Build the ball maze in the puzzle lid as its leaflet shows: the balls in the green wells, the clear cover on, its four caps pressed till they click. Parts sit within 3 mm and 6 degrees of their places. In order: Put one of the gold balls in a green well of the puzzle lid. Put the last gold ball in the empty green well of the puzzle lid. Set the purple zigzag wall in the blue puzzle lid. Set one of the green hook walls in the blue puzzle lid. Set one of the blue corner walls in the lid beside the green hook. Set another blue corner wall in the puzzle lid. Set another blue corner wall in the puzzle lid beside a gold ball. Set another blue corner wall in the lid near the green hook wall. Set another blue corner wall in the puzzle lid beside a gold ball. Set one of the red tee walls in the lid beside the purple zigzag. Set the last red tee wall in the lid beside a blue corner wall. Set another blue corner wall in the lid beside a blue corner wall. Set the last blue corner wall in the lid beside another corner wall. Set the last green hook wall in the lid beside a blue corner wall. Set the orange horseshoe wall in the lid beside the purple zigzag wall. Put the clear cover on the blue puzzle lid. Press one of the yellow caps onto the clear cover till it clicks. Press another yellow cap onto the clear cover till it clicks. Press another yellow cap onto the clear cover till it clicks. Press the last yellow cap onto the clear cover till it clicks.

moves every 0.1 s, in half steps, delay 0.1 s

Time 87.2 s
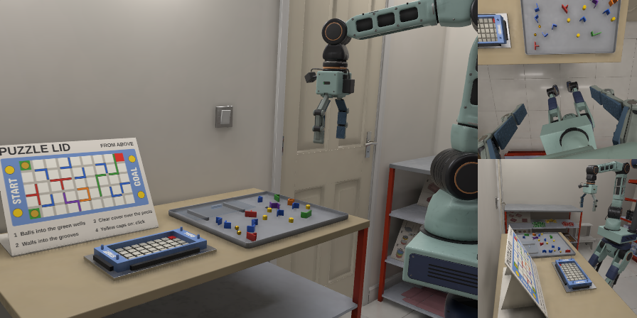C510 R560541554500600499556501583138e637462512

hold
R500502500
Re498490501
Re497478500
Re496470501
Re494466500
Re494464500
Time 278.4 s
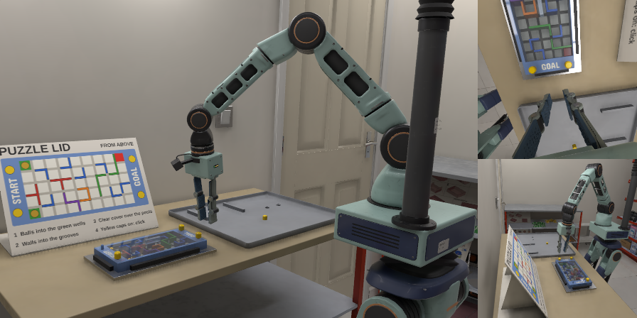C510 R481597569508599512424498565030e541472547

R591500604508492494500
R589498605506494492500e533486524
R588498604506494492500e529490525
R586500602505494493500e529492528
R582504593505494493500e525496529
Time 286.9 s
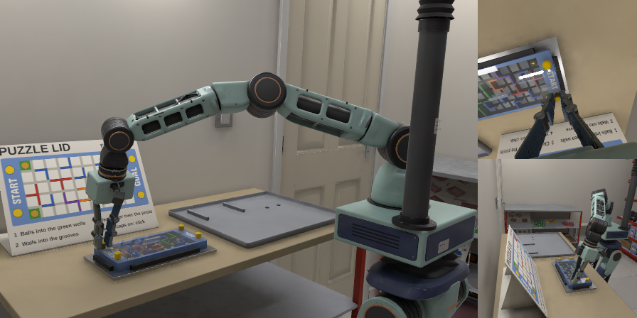C510 R418602522481596521425500434014e513512525

R500502500499500498510
hold
R500502500500500500500
hold
hold
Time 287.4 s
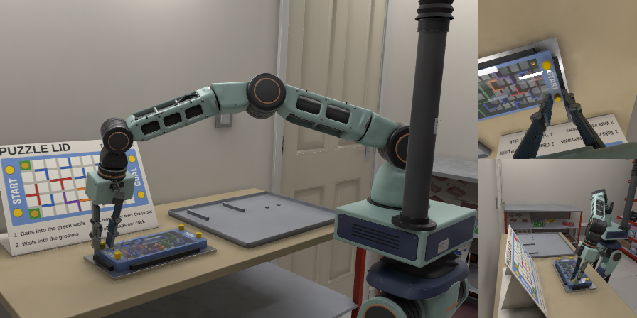C510 R418602521482596521425500434025e513512525

hold
R500480500
R502460499
R510438499
R524424501500500500535
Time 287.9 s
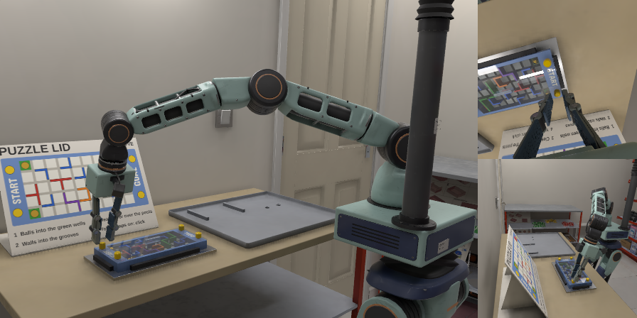C510 R418596521482596521425500434025e514510526

R544424502
R565434503
R588448505499502498500
R600456504
R598464504
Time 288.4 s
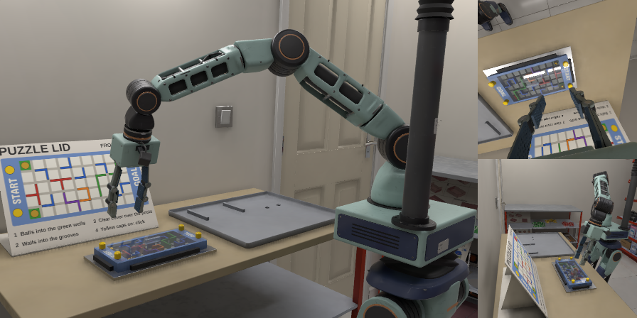C510 R435579522481596521425499434060e526486530

R588472502
R568480500
R551484501
R530490501
R514496501
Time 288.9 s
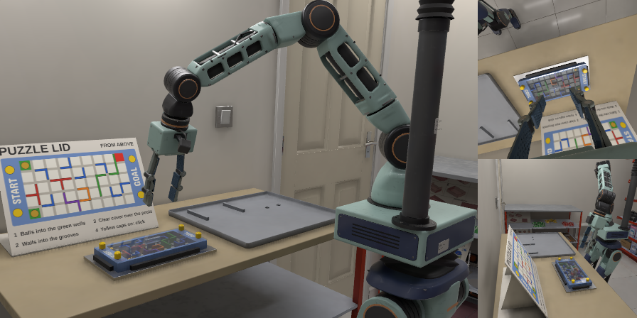C510 R454573522481596521425499434060e542469532

hold
R500500500
hold
hold
hold
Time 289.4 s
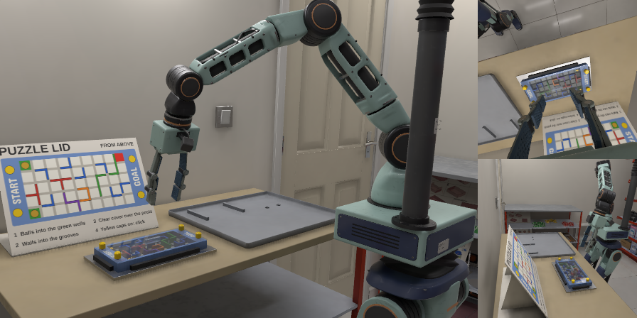C510 R455572522482596521425500434060e543468532

hold
hold
hold
hold
hold
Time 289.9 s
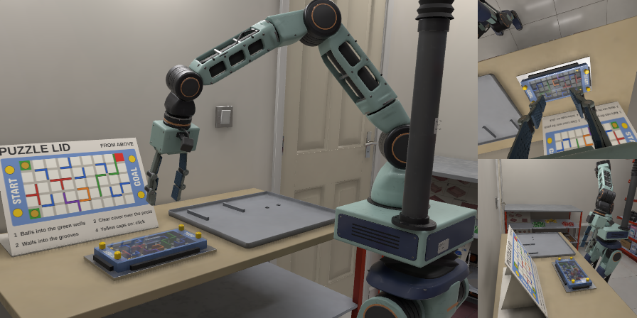C510 R455572522482596521425500434060e543468532

done
